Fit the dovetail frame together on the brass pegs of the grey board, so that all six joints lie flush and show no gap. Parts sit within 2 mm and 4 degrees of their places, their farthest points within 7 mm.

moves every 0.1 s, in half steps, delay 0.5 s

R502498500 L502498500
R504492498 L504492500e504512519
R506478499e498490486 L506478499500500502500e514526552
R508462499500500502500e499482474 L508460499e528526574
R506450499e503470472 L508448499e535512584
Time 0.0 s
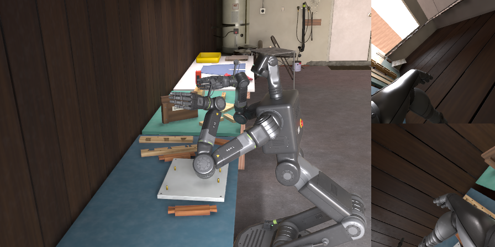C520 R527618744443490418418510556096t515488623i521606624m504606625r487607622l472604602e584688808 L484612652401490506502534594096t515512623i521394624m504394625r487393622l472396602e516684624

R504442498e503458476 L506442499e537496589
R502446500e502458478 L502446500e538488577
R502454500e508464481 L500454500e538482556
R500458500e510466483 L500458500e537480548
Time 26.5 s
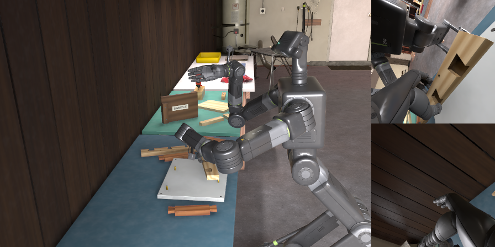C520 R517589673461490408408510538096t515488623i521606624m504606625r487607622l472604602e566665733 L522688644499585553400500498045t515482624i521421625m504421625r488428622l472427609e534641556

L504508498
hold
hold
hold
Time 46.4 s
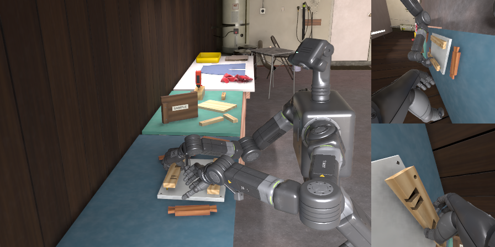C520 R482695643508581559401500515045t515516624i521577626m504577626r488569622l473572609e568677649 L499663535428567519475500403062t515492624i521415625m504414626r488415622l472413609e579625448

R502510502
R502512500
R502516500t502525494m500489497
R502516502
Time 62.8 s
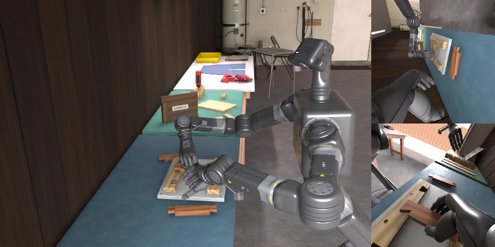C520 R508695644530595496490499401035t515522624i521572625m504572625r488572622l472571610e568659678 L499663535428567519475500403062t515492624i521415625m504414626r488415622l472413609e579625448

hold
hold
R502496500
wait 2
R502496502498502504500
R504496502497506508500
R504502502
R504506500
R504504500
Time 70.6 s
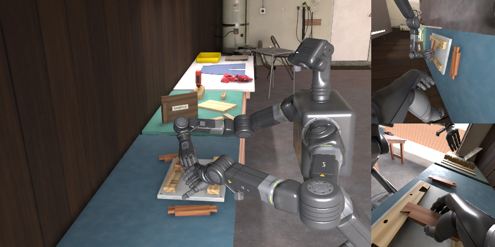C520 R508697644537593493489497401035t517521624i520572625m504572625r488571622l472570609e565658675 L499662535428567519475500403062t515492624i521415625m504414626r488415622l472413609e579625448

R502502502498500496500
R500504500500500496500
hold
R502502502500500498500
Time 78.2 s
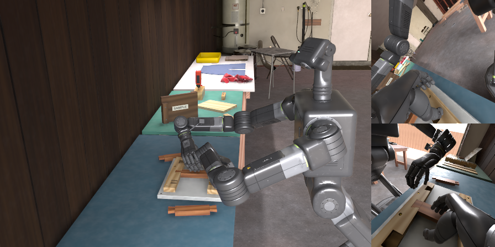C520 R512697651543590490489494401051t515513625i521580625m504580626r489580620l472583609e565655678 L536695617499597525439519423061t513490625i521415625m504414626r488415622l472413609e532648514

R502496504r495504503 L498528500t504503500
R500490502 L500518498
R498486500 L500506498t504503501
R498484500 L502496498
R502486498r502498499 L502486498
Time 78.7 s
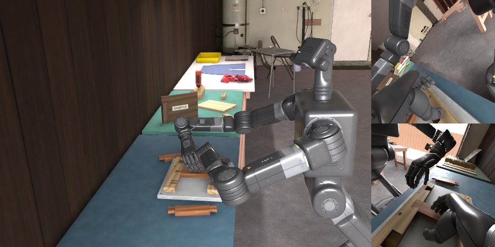C520 R512696652543590489489493401051t515513625i521580625m504580626r489580621l472583609e566655679 L536695618499597524439519423061t514491624i521415625m504414626r488415622l472413609e532648514

R504490498r503498498 L504480496t502503500
Rr503498498 L504482496t499500499
Lt497499499
Lt497498500
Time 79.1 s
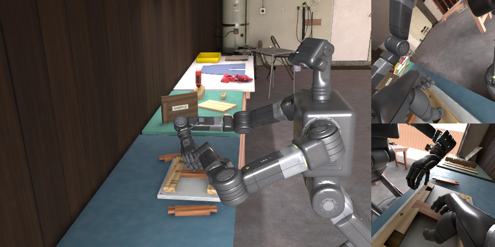C520 R512694652545589491489495401051t515513625i521580625m504580626r484583623l472583609e566654679 L535695618501597525439520423061t516491625i521415625m504414626r488415622l472413609e532649514

Lt498499500
hold
hold
R500492500t500498500i500502500m500503500r500502500l500503500 L498494486
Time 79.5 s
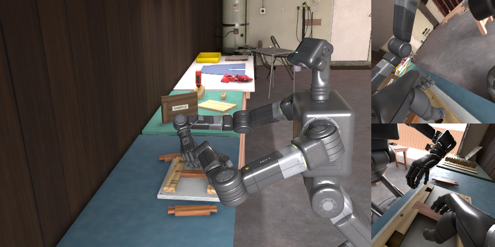C520 R512693652545589491489496401051t515513625i521580625m504580626r487581621l472583609e566654680 L535692618502597526439522424064t518493625i521415625m504414626r488415622l472413609e532648513

R497482508e495482508 L494490467e499488472
R491464527500502500500l500502500e489464513 L488482442502498502500
R485452545500506500500e487456511 L485476420505494507500
R483458548500518502500i500501500e496466516 L480470403509490511500
R481472542502532502500 L479470395510486515500
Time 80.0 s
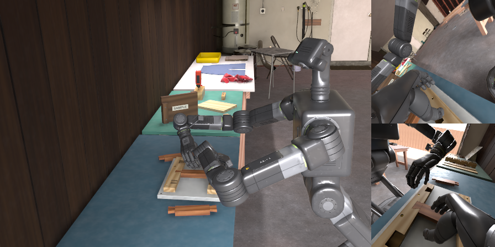C520 R512693652545589491489496401052t515513625i521580625m504580626r488581621l472583609e566654680 L535692617502596526439522424062t515492625i521415625m504414626r488415622l472413609e533648512

R484484534502538502500 L481470395512484519500
R487488529502540502500 L481470395512482523500
R489492523502540502500 L481470395509482525500
R490494521502540502500 L481472397507482525500e577468402
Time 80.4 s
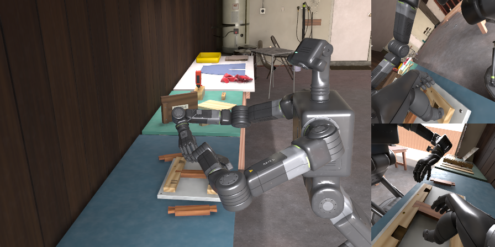C520 R509685660544589489483495401056t515512625i521582625m504583625r488583621l472586609e564647683 L531688602497595530442522422062t515492625i521415625m504414626r488415622l472413609e536645496

R490494521502538502500 L481472397507482525500e582462412
R492494521502538502500 L479470399505482525500
R492494521502540502500 L479470397503482526500
R492496521502540502500 L481472399501482526500
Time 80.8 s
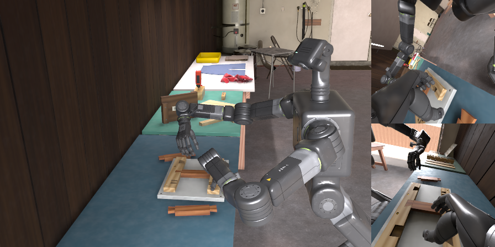C520 R505683666538590478456496410056t515512625i521583625m504583625r488583621l472586609e570647689 L526681580477591536448520417062t515492625i521415625m504414626r488415622l472413609e549641472

R492494521502538502500 L481472399499480526500
R490496521502538502500 L479472399497480526500
R490494519502540502500 L479472399495482526500
R490496519502540500500 L481470401493482523500
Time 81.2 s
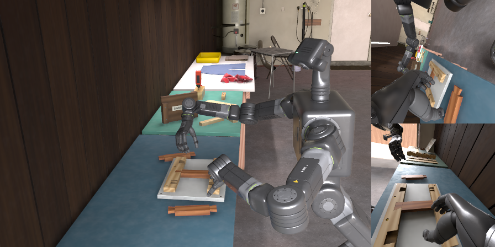C520 R502682670529591469433497426056t515512625i521583625m504583625r488583621l472586609e578649695 L521675558456583535457514411062t515492625i521415625m504414626r488415622l472413609e568633454

R492496521502540500500 L480472405494486517500
R490496521502538500500 L481474415497492512500
R490496521502538500500 L483480436499496506500
R488496519502538500500 L489488457
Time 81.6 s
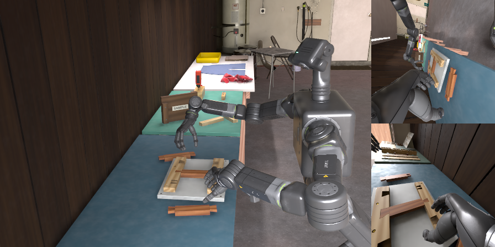C520 R499681675519591464415497448056t515512625i521583625m504583625r488583621l472586609e585651699 L516669537437573526468506406062t515492625i521415625m504414626r488415622l472413609e587623445

R488496521502540500500 L494494479
R488496521502540500500 L499498494498500500500
R490496521502540500500
R490496519502538500500
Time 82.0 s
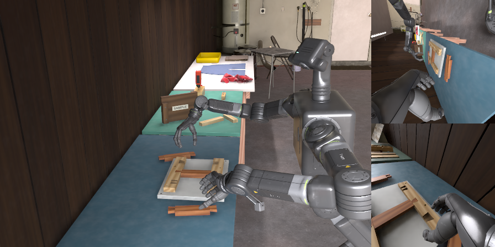C520 R497680679508592461403497474056t515512625i521583625m504583625r488583621l472586609e592651703 L512663519428567520474501403062t515492625i521415625m504414626r488415622l472413609e599615443

R490496519502538498500
R488496519502540498500
R486496519502540500500
R488498519502538498500
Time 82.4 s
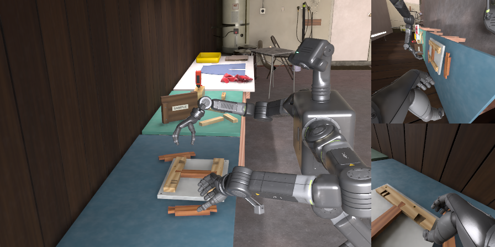C520 R494679683497592462400498503056t515512625i521583625m504583625r488583621l472586609e596650705 L511663516428567519474500403062t515492625i521415625m504414626r488415622l472413609e600614443

R488498519502538498500
R488498519502540498500
R488500517502540498500
R486500519502540498500
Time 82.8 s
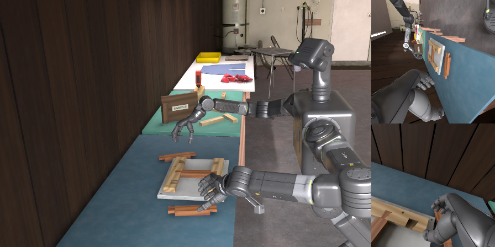C520 R491679687487593466405498531056t515512625i521583625m504583625r488583621l472586609e597650706 L511663516428567519474500403062t515492625i521415625m504414626r488415622l472413609e600614443

R486500519500538498500
R488500519500538498500
R488502517502540498500
R486504517502540498500
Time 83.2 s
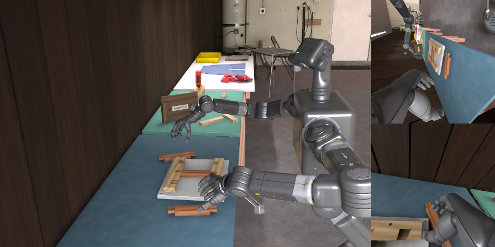C520 R488679691479594472417498556056t515512625i521583625m504583625r488583621l472586609e595651704 L511663516428567519474500403062t515492625i521415625m504414626r488415622l472413609e600614443

R486506517500540498500
R486508519500538498500
R484514518500538496500
R484520518500538498500
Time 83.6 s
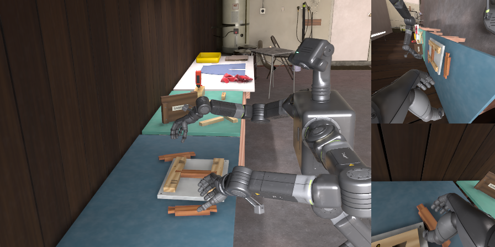C520 R485679696473594480437499577056t515512625i521583625m504583625r488583621l472586609e590652701 L511663516428567519474500403062t515492625i521415625m504414626r488415622l472413609e600614443

R484536514500534498500
R487546509500526498500
R492540503500514498500
R498526502
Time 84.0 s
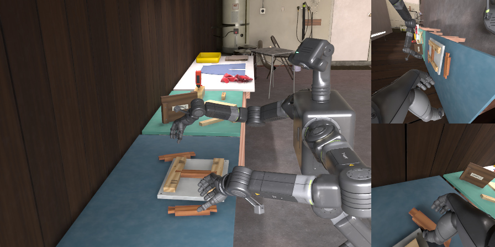C520 R481681700470595488461500592056t515512625i521583625m504583625r488583621l472586609e582654696 L511663516428567519474500403062t515492625i521415625m504414626r488415622l472413609e600614443

hold
R502502500
hold
hold
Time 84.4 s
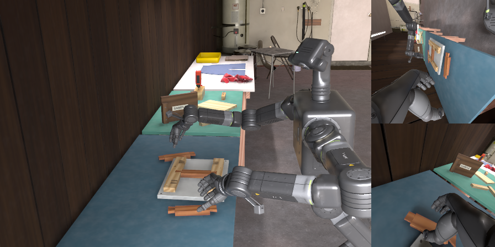C520 R479690702470595493479500598056t515512625i521583625m504583625r488583621l472586609e576657690 L511663516428567519474500403062t515492625i521415625m504414626r488415622l472413609e600614443

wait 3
R500500504 L502498504
hold
hold
R502498502
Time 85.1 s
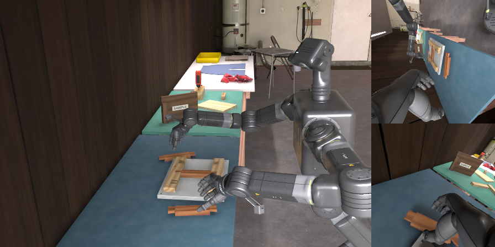C520 R478691702470595494479500598056t515512625i521583625m504583625r488583621l472586609e576657689 L511663516428567519474500403062t515492625i521415625m504414626r488415622l472413609e600614443

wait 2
R494510499
R488524499
R482544496e488506485
R480556496
R484552498
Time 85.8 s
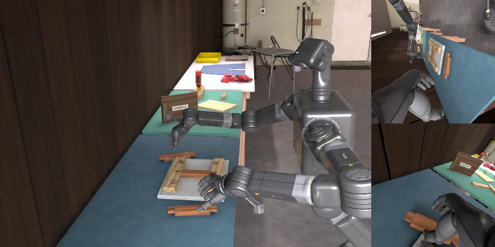C520 R478691702470595494479500598056t515512625i521583625m504583625r488583621l472586609e576657689 L511663517428567519474500403062t515492625i521415625m504414626r488415622l472413609e600615443

R492540499t500502500i500497500m500497500r500497500l500498500
R498524500t500508500i500492500m500491500r500492500l500492500
R500512500t500512500i500488500m500488500r500488500l500488500
Rt500511500i500488500m500488500r500489500l500489500
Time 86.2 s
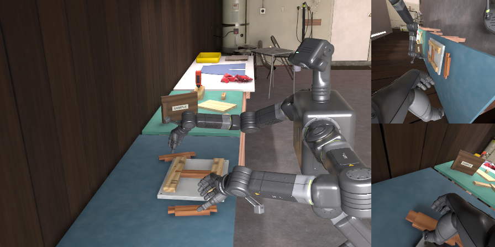C520 R475698702470595493479500598056t515512625i521583625m504583625r488583621l472586609e574658686 L511663517428567519474500403062t515492625i521415625m504414626r488415622l472413609e600615443

R502500500t500504500i500495500m500494500r500495500l500496500
Rt500508498i500497499m500498499r500499500l500495500
Rt501526493i500489497m500496498r500498500
Rt503540485i500481494m500491496r500496499
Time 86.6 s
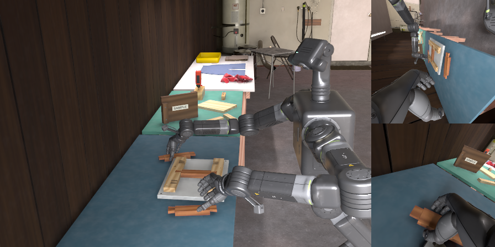C520 R474706701470595494479500598046t515516625i521578625m504577626r488578621l472580609e573660684 L511663517428567519474500403062t515492625i521415625m504414626r488415622l472413609e600615443

Rt503541484i499479494m500489496r500495499l500497500
Rt503541484i499476493m500487496r501494499
R502496502500500502500t502539484i499477493
R502490502t501537486i500478494l501497499
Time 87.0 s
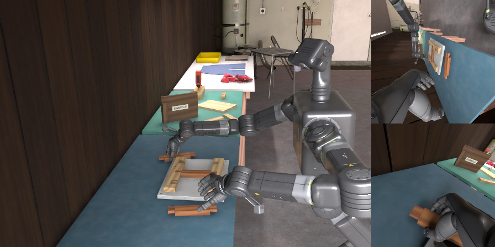C520 R474706701470595494479500598037t516519625i521572625m504572626r487571622l472571609e573660683 L511663517428567519474500403062t515492625i521415625m504414626r488415622l472413609e600615443

R502470502t500534488i500480495m501489497r500496499
R500442500t499530490i501482496m501490497
R506426497500490500500t498528491i501484496m501491497l501499500
R515432492500474500500t497525493i500485497m501492498r500497499
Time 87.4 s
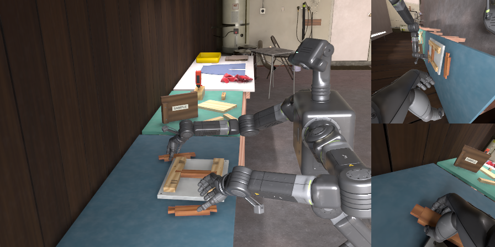C520 R474706701470595494479500598035t517522624i520572625m503571625r487570622l472569610e573660684 L511663517428567519474500403062t515492625i521415625m504414626r488415622l472413609e600615443

R521452488500464500500t497523494i500486497m501493498l501500500
R524470486500460500500t497522494i500487497e540488541
R522482486500460500500t497522494i500488497m500494498r500498500l499500500e540488537
R521490488500460498500l499500500
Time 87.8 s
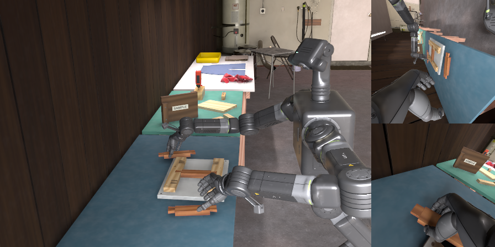C520 R474698701469595493479500598035t518522624i521572626m503571625r487570622l472568609e574658686 L511663517428567519474500403062t515492625i521415625m504414626r488415622l472413609e600615443

R521494488500460500500t499526493i500487497m500493498r501497499
R519494488500460500500t500529491i500485496m501492497r501496499l501498500
R519496488500460500500t500530491m501491497
R519496488498460500500
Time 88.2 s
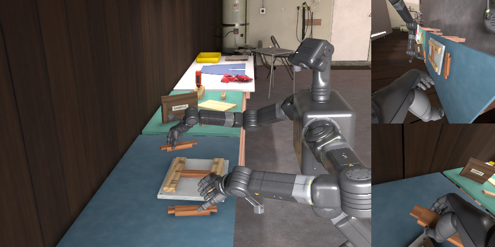C520 R478689698472595486455499589036t516520625i521571625m504571625r487570622l473569609e582656694 L511663517428567519474500403062t515492625i521415625m504414626r488415622l472413609e600615443

R519498488498460500500t500531490i499485496
R520496486500460500500
R520498486500460500500
R520498486500460500500
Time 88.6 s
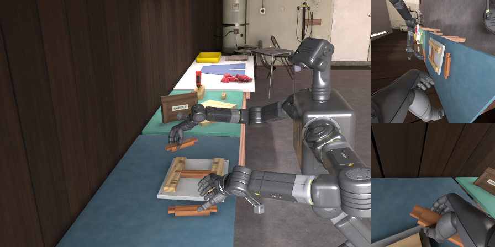C520 R482688695477595479431499572035t515520624i521571625m504571625r488571622l472570609e589654700 L511663517428567519474500403062t515492625i521415625m504414626r488415622l472413609e600614443

R518498486500460500500t500530491l500499500
R519498488500460500500
R519498488500460500500
R520498486500462500500t500529492m500492498
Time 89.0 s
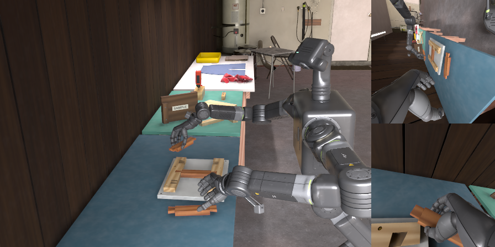C520 R486688692484595473413500549035t515521624i520571625m504571625r488571622l473570609e594652703 L511663517428567519474500403062t515492625i521415625m504414626r488415622l472413609e600614443

R518498486500460500500
R518498486500460500500t500528492i500486497
R518498486500460500500
R518498486500460500500
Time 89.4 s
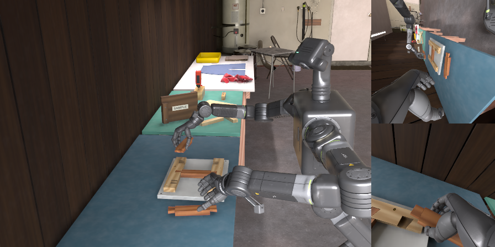C520 R491688689493595470402500522035t515521624i520571625m504571625r488571622l472570609e596651704 L511663517428567519474500403062t515492625i521415625m504414626r488415622l472413609e600614443

R520498484500460500500t500527493
R520498484502460500500
R520498486502460500500
R518498486500462500500t500526493i500487497m500493498
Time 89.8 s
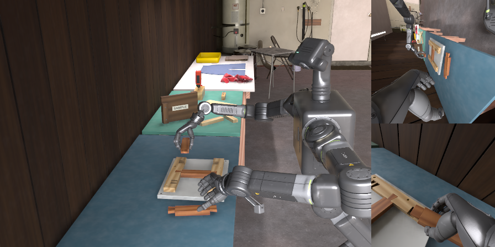C520 R495688686501595469400499494035t515521624i520571625m504571626r488571622l472570609e595651704 L511663517428567519474500403062t515492625i521415625m504414626r488415622l472413609e600614443

R518500484500462500500
R518498484500460500500t500525493
R520498484500460500500t500526493m501493498
R520498486500460500500
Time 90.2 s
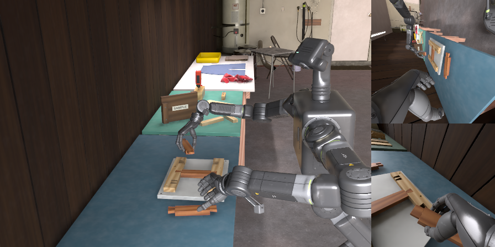C520 R499688683510595471406500465035t515520625i521571625m504571626r488571622l472570609e592651703 L511663517428567519474500403062t515492625i521415625m504414626r488415622l472413609e600614443

R520498484500460500500t500527492e477490491
R520498484500460500500
R520498484500460500500
R520500484500460500500
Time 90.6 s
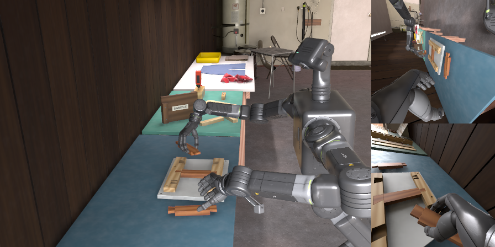C520 R503688680518595475420499440036t515520625i521571625m504571626r488571622l472570609e588651700 L511663517428567519474500403062t515492625i521415625m504414626r488415622l472413609e600614443

R520500484500462500500
R522500482500462500500
R526502479500460500500
R531506475500460500500
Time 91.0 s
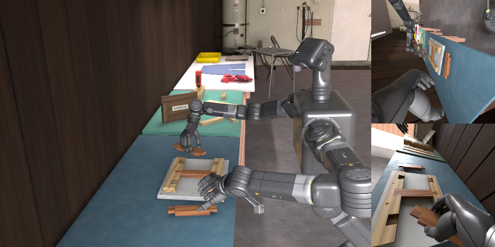C520 R508688677524595481441499419035t515521625i521571625m504571626r488571622l472570609e583650698 L511663517428567519474500403062t515492625i521415625m504414626r488415622l472413609e600615443

R533514473500466500500
R533524475500478500500
R526526483500490500500
R515518494
